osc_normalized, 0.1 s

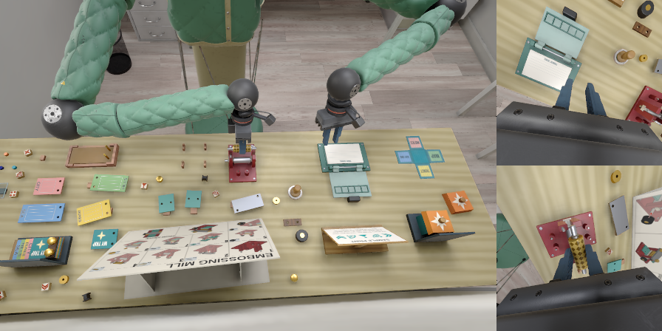R 586 88 922, 26 0 -97, 97 1 26, 24. L 585 381 950, 30 8 -95, 21 -98 -1, 25. Base. Camera 1026 58 1722, -42 5 -91, 5 100 4

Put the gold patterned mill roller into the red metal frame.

[-0.003, 0.000, -0.046, 0.000, 0.000, 0.000, 0.76, -0.001, -0.003, 0.002, 0.000, 0.000, 0.000, 0.54, 0.000, 0.000, 0.000]
